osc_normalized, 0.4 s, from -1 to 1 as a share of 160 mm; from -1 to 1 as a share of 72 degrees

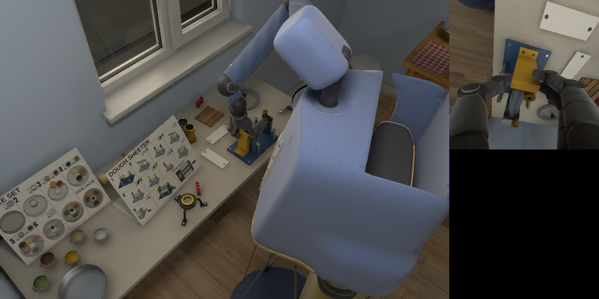R 397 -501 145, -6 -24 -97, 99 -16 -3, 42, tips 0 -34 177, 15 24 176, -15 38 179. Base. Camera 46 692 1523, 23 -60 -77, -94 -35 0

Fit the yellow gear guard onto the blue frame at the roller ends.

[0.001, 0.005, -0.024, 0.000, 0.000, 0.000, 0.65, 0.000, 0.000, 0.000, 0.000, 0.000, 0.000, 0.000, 0.000, 0.000, 0.000, 0.000, 0.000]
